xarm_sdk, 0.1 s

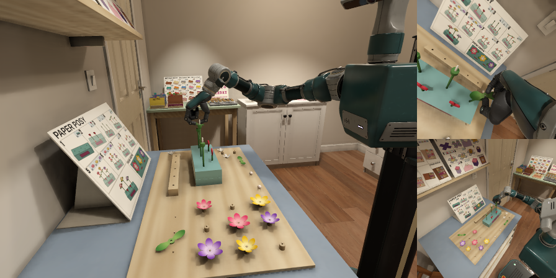R 602 -195 162, -3 0 -100, 98 21 -3, 2, tips 17 33 106, 18 58 108, 6 43 68, -10 41 61, -22 40 55. Base. Camera 490 691 404, 7 -94 -32, -100 -7 -3
arm.set_servo_cartesian([602.2, -194.7, 162.0, -178.3, -0.5, 102.1])
arm.set_gripper_position(21)
arm.move_thumb(17.2, 33.4, 106.5)
arm.move_index(18.3, 58.3, 108.0)
arm.move_middle(6.4, 43.4, 68.5)
arm.move_ring(-9.7, 41.2, 60.8)
arm.move_little(-21.5, 40.2, 55.4)
base.move(0.0, 0.0, 0.0)

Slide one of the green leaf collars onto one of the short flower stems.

arm.set_servo_cartesian([602.6, -194.9, 155.3, -178.3, -0.6, 102.1])
arm.set_gripper_position(0)
arm.move_thumb(17.3, 36.1, 105.3)
arm.move_index(19.2, 55.3, 106.5)
arm.move_middle(6.3, 43.3, 69.2)
arm.move_ring(-9.7, 41.4, 60.6)
arm.move_little(-21.2, 40.2, 55.4)
